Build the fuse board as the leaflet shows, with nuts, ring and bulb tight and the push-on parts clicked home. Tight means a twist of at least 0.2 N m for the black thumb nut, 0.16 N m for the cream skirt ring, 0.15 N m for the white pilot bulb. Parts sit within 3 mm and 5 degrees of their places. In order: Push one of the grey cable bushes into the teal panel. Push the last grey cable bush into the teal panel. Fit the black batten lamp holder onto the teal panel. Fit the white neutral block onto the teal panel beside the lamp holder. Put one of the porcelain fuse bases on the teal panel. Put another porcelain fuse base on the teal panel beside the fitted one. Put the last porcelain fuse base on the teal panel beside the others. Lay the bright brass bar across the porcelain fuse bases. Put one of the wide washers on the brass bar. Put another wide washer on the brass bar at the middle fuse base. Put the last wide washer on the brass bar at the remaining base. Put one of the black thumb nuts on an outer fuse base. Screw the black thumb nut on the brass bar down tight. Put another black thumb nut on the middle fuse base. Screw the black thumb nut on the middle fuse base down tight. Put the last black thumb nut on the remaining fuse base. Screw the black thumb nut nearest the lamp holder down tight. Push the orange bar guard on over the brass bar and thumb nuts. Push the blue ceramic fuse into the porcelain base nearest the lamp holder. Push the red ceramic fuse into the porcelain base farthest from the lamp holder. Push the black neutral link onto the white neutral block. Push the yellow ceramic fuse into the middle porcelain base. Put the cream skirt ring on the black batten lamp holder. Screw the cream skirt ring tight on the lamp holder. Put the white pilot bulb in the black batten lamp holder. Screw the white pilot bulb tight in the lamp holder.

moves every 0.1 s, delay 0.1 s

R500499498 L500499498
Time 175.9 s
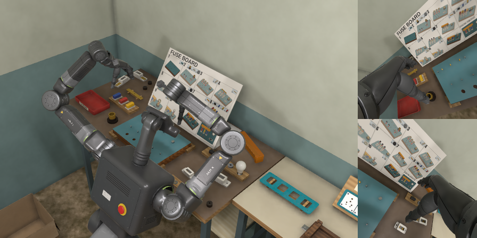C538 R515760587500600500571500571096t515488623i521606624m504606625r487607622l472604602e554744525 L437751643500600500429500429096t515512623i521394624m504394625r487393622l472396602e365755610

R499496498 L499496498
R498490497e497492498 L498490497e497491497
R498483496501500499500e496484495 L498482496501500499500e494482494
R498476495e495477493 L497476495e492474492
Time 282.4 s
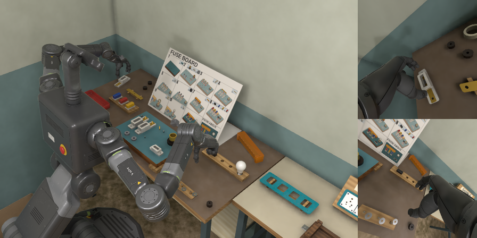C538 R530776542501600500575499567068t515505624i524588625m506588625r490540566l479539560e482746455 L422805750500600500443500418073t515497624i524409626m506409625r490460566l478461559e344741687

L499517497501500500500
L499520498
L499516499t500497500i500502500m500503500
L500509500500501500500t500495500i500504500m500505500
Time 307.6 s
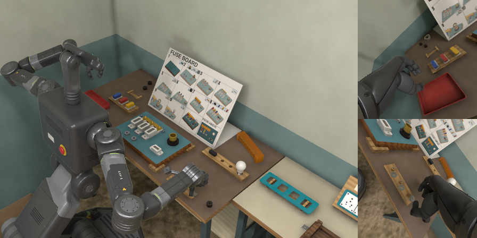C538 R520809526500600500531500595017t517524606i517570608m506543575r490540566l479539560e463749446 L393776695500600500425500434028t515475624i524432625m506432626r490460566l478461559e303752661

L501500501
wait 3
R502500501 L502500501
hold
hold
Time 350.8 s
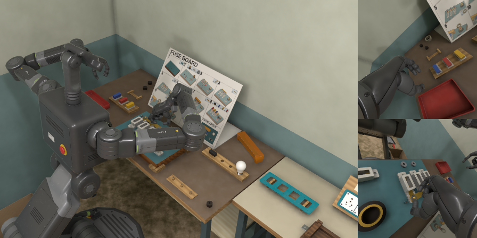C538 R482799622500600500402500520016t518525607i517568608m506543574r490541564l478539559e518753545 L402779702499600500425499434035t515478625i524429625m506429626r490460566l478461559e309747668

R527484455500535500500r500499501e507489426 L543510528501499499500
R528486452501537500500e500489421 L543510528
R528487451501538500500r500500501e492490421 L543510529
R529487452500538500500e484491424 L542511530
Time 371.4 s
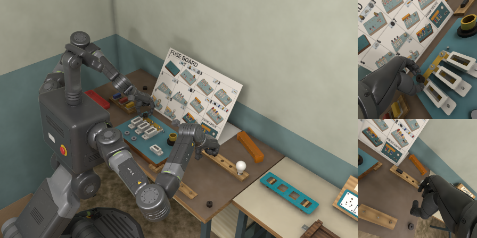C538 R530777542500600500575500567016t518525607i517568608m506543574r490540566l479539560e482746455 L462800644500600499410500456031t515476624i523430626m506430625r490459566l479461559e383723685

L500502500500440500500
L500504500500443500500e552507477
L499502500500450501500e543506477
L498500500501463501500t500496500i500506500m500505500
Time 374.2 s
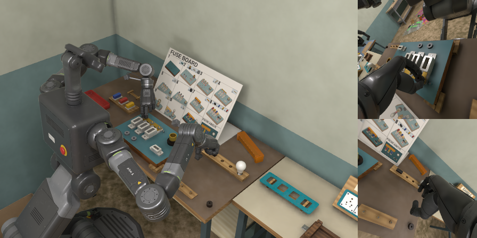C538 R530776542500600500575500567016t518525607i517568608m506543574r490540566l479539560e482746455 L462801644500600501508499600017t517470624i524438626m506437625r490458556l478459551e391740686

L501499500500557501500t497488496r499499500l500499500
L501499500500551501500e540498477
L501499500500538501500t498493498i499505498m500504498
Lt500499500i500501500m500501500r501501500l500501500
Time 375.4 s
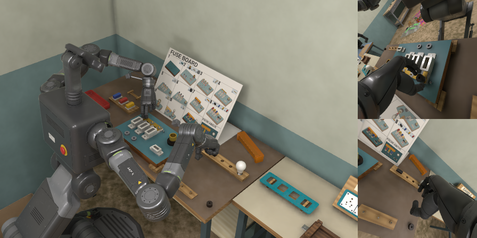C538 R530777542500600500575500567016t518525607i517568608m506543574r490540566l479539560e482745455 L462800645499600501491499600031t516475624i524429625m506430625r491460560l479460555e393739685

L499498500499446499500i500501500r499500502l500500502
L499498499499456499500r499500502
L498499499499464499500r500500502l500500502e483473498
L499499500500468499500r500500502e495463492
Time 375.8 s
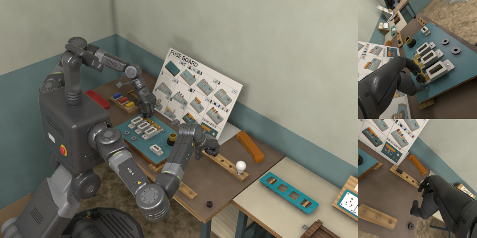C538 R530777542500600500575500567016t518525607i517568608m506543574r490540566l479539560e482746455 L462800644499600501433499574031t515476624i523430625m506430625r490459563l478460557e378732688

L499499500500470500500r500500502l500500502
L499499500500471500500e504466489
L498500500500473500500e500487496
L499499499500474500500e499505502
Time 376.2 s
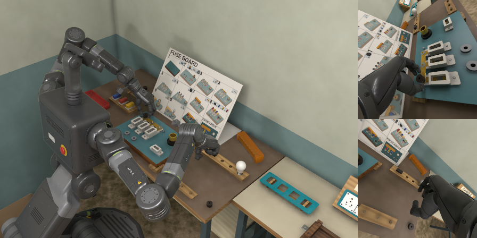C538 R531777542500600500575500567016t518525607i517568608m506543574r490540566l479539560e482745455 L462800644500600501406500535031t515476624i524430625m506430625r490459566l478461559e377717684

L499499501500473500500
L500499501500467500500
L500499500500461500500
L500499500500456499500
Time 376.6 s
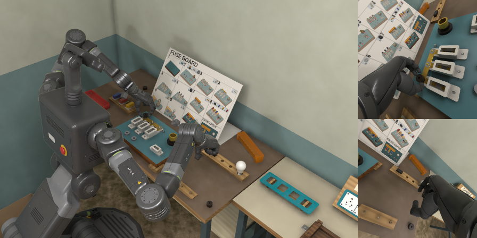C538 R530777542500600500575500567016t518525607i517568608m506543574r490540566l479539560e482746455 L462800644499600500400499493031t515476624i524430625m506430625r490459566l478460559e377720685

L500500500500450499500e539500491
L500500500500444500500
L500502500500441501500e559500477
L500503500501441501500
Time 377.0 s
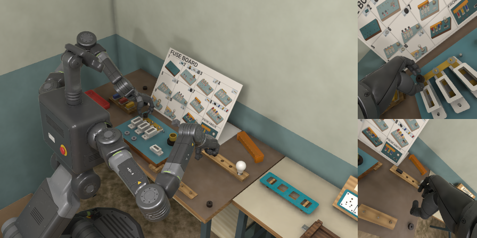C538 R530777542500600500575500567016t518525607i517568608m506543574r490540566l479539560e482745455 L462800644500600499430500428031t515476624i524430625m506430625r490459566l478460559e392722682

L499503500501447501500
L499501500500457501500t500498500i500503500m500504500e534507481
L498500500500476501500t500496500i500504500m500505500
Li500504500m500506500
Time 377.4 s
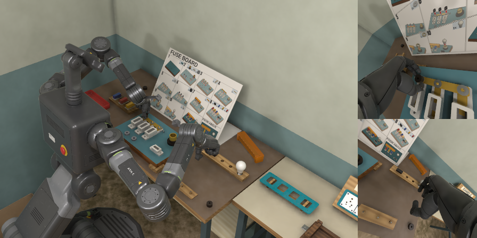C538 R531777542500600500575500567016t518525607i517568608m506543574r490540566l479539560e482745455 L463801644500600500491500400028t515475624i524431625m506433626r490459566l478460559e410724674

Lt500496500i500504500m500506500
Lt500497500i500504500m500501499
Lt500501500i500504500m500500499
Li500505500
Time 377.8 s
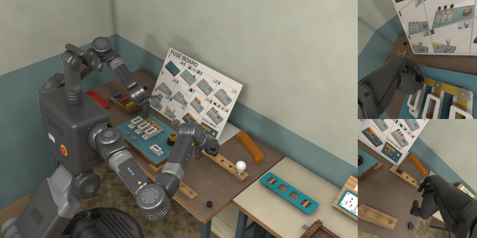C538 R530777542500600500575500567016t518525607i517568608m506543574r490540566l479539560e482745455 L462801644500600500494500400021t515472624i524436625m506436626r490459566l478460559e411724673

Lt500497499i500501499m500503499
L499499500500510500500t500491498i499503498m500506498r500500498l501500498
L499499500500526500500t501486497i499506498m500508498r500500497
L499499501500542500500t500489497i499506499m500506498r500500497l501499497
L499499501499553500500m499506498r500500497e457494521
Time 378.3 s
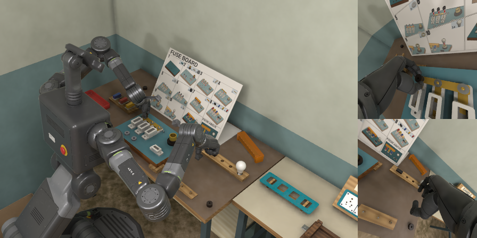C538 R531777542500600500575500567016t518525607i517568608m506543574r490540566l479539560e482745455 L462801644499600500478500403018t516470624i524437625m506437625r490459564l479460558e408724674

L499499501499559499500t500489497r500500497l501500498
L499499501500561499500t500487496i499505498m500507497r500500497l500500498e443499521
L498499501500557499500r500500497l500500498
L499499501500552500500l500500498e461496508
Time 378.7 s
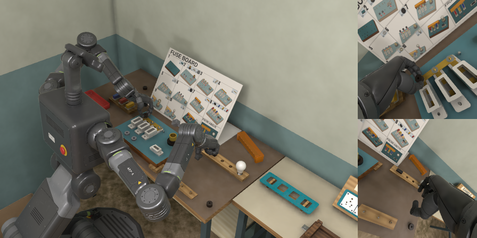C538 R530777542500600500575500567016t518525607i517568608m506543574r490540566l479539560e482745455 L462801644499600500415499448018t516470624i523438625m506437625r490460560l479460555e389723683

L499500501499546500500r500499497l500499498e475486501
L499499501499537499500e489480495
L499499501499529499500
L500499501499525500500t500488497r500499499l500499498e499494498
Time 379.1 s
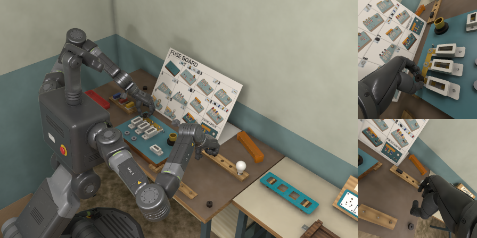C538 R530777542500600500575500567016t518525607i517568608m506543574r490540566l479539560e482745455 L462801644499600501401499511018t516470624i523437625m507437625r490459557l478459552e378718684

L500499502500525500500e496513505
L500499501500526499500e492534512
L500499501500530499500
L500499502499534500500
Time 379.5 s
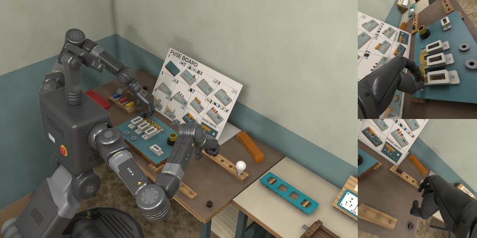C538 R530777542500600500575500567016t518525607i517568608m506543574r490540566l479539560e482746455 L462801644499600501411499546018t516470624i523438625m507437625r490458556l478458551e376722686

L500499501500537500500
L500499501500543500500
L500499501500551500500t498487496r499499499e533523496
L500499501500557500500
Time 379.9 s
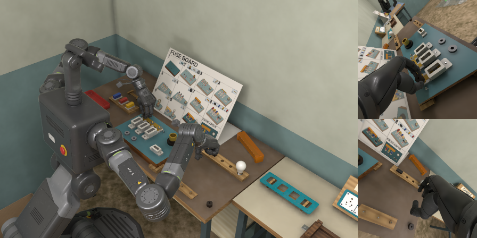C538 R530777542500600500575500567016t518525607i517568608m506543574r490540566l479539560e482746455 L462801644500600501445499584018t517470624i523438625m507437625r490458556l478458551e380736688

L501499501500560500500e551511485
L501500500500561500500
L501499500500560500500e551502477
L500499500500555500500
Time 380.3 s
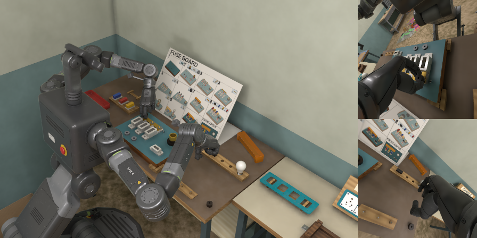C538 R530777542500600500575500567016t518525607i517568608m506543574r490540566l479539560e482745455 L462801644500600500514500599018t516470624i523437625m507437625r490457556l478458550e398742683

L500499500501549500500t498489497i500505499m499506498e536496479
L500499500501532501500t499495499i500502500m500503499
Lt500501500i499500500m501500500
L500498500502491500500i499499500m500499500
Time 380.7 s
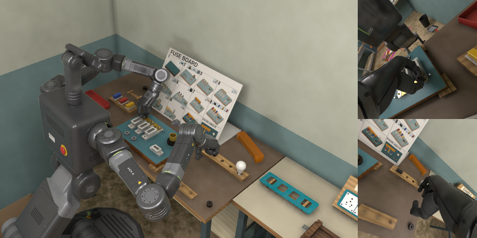C538 R531777542500600500575500567016t518525607i517568608m506543574r490540566l479539560e482746455 L462801644500600499578501562018t517470624i524437625m506437625r490457556l478458550e412741675

L499497500502472500500t499502500i500499500m500498500
L499496501501457500500t499502500i500498500m500498500e471498517
L499497501500447500500t500504500i500497500m500497500e460496521
L498498501500441500500t500503500i500497499
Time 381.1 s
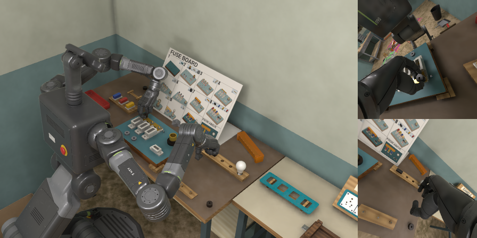C538 R531777542500600500575500567016t518525607i517568608m506543574r490540566l479539560e482746455 L463800644500600500555500584023t517472624i524434626m507434625r490457556l478458550e406741679

L498499501500440500500m500497500r500501502l500501501e450493519
L498499501500441499500t499501500i500499500r500501504l500501503
L498499500500442499500i500499501r501503504l501502506
L498499500500448499500t499501500r500501505l501501503e464479505
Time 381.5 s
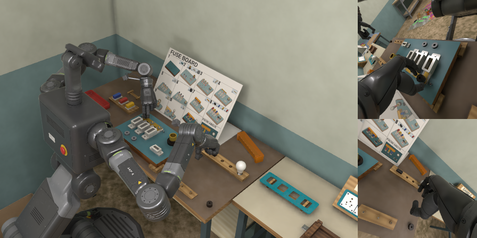C538 R530777542500600500575500567016t518525607i517568608m506543574r490540566l479539560e482745455 L463800645499600501475499597029t516475624i524431625m507431625r490458558l478459552e387738687

L499498500500459499500m499500500l501502503
L499499500500466499500r500500502l501502503e488468496
L499499500500468500500r500500502
L498499500500470500500r500500502l500500502
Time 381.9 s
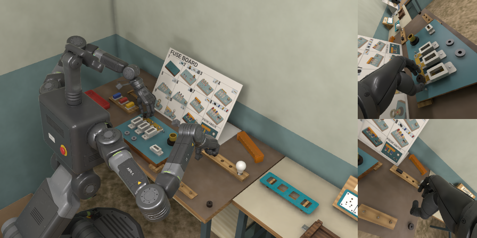C538 R530777542500600500575500567016t518525607i517568608m506543574r490540566l479539560e482746455 L462800644500600501422499563031t516476624i524431626m506430625r490460562l479461557e376729688

L498500500500472500500r500500502e502478493
L499500500500473500500r500500502l500499501
L499500500500473500500
L499499500500469500500r500500501
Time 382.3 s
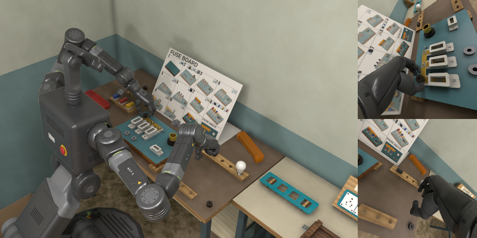C538 R530777542500600500575500567016t518525607i517568608m506543574r490540566l479539560e482745455 L462800644499600501404499527031t516476624i524431626m506430625r490460565l479461559e376718685

L500499500500463500500
L500499500500457499500
L500499501500451499500e534506494
L500499501500445500500e548501486
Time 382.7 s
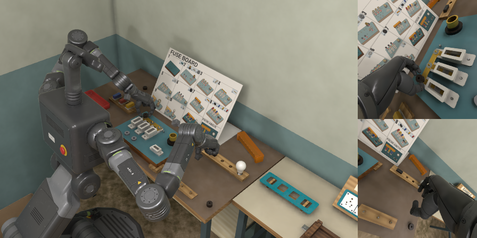C538 R530777542500600500575500567016t518525607i517568608m506543574r490540566l479539560e482745455 L462800644499600500403499477031t516476624i524431626m506430625r490460566l479461559e381721685

L500501500500441500500e558500480
L500504499501439500500
L500503500501444501500e551506476
L499501500500452501500i500502500m500501500
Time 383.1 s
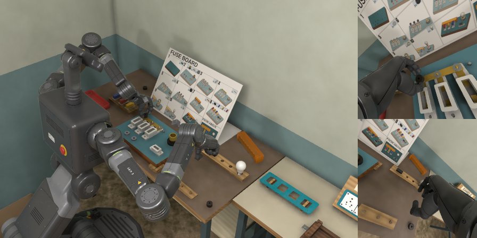C538 R530777542500600500575500567016t518525607i517568608m506543574r490540566l479539560e482745455 L462800644501600500449500414030t515476624i524431626m506430625r490460566l479461559e401723678

L498500500500468501500t500496500i500506500m500505500
L498499500500487501500i500506500
L499499500500509501500i500506500m500505500
L499500501500528500500t500497501i500506500m500505500e483493509
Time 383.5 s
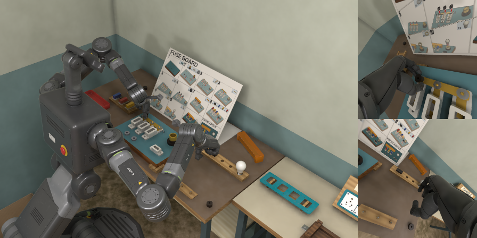C538 R531777542500600500575500567016t518525607i517568608m506543574r490540566l479539560e482746455 L462801644500600500494500400023t515473624i524436626m506434626r490460566l479461559e411725673

L498500501500544500500t500497500i500502499m500501499
L498499500500554500500t500498499i500503499m500501499e457492521
L498500500499559500500t500492497i499505498m500503498r500500499l500500499
L498499500499560500500t500488496i499508498m500506498r500500497l501500497e443499521
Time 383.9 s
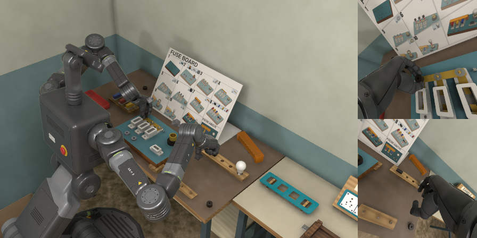C538 R530777542500600500575500567016t518525607i517568608m506543574r490540566l479539560e482746455 L462801644499600500443500418020t516472625i524437626m506436625r490460566l479461559e400722679

L498499501500557499500t500486496i498509497m500507498
L499499501500551499500r500500497l501499497e462497508
L499499501499546500500r500500497e478484499
L499499501499537500500l500500498
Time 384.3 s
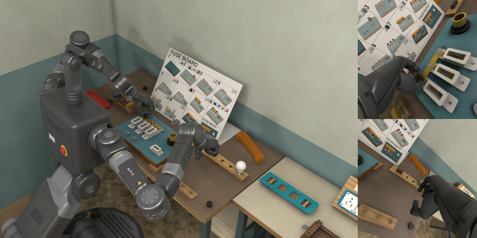C538 R530777542500600500575500567016t518525607i517568608m506543574r490540566l479539560e482746455 L462801644499600501401499484018t516471624i524438626m506438625r490460563l479461556e380722685

L499499501499529499500r500500497l500500498e497482494
L499499502499525499500e499492497
L500499502500524499500r500499497l500499498e495511505
L500499502500525500500e491534513
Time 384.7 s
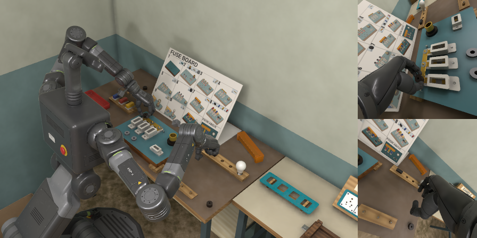C538 R531777542500600500575500567016t518525607i517568608m506543574r490540566l479539560e482745455 L462801644499600500405499530018t516471624i524438625m506438625r490460559l479460554e378715683

L500499502499529500500
L500499502499533500500t499487497m500505498r500499499l500499499
L500499501500536500500
L500499502500543500500
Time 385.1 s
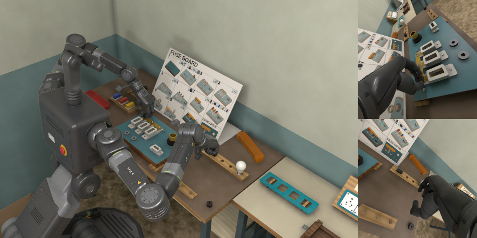C538 R530777542500600500575500567016t518525607i517568608m506543574r490540566l479539560e482745455 L462801644500600500424499565018t516471624i524438625m506438625r490459557l478459552e376729688

L500499502500551500500t499487496r499499499e534524496
L500499502499557500500
L501499501499560500500e550512486
L501499501500561500500
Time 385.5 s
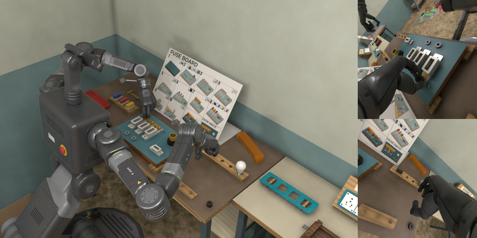C538 R530777542500600500575500567016t518525607i517568608m506543574r490540566l479539560e482745455 L462801644500600501482499598018t516471624i524438626m506438625r490458556l478458551e388739687

L501499500500561500500e552503477
L501499500500555501500
L501499500501548501500t498489497i499508498m500505498r500499499e537497478
L500499500501532501500t499495499i500504499m500502499
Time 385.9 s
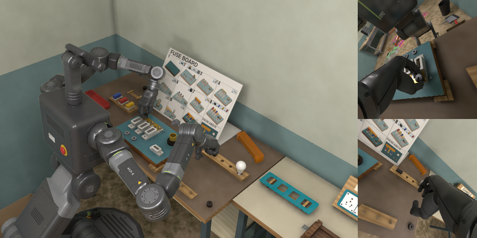C538 R531777542500600500575500567016t518525607i517568608m506543574r490540566l479539560e482746455 L462801644501600499560500580018t516470624i524437626m506438625r490458556l478458551e407741678

Lt500501500i499500500m500499500r500501500
Lt500501500i499499500r500501500
Lt500502500i499499500m500499500
Lt500502500i500498500m500498500
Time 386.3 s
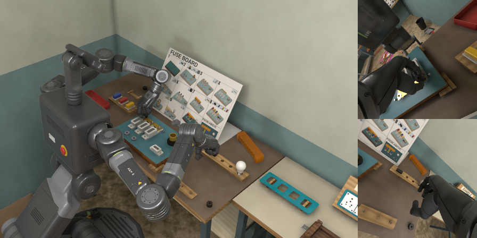C538 R531777542500600500575500567016t518525607i517568608m506543574r490540566l479539560e482746455 L462801644500600500580500560021t517472624i524436626m506436625r490458556l478458551e412741675

Lt500504500i500497500m500496500
Lt499503500i500494499m500495500r500502503l501502502
L499499500500499500500i500496499r500501506l501502503
L499498500500487500500m500496500r500501505l500502505
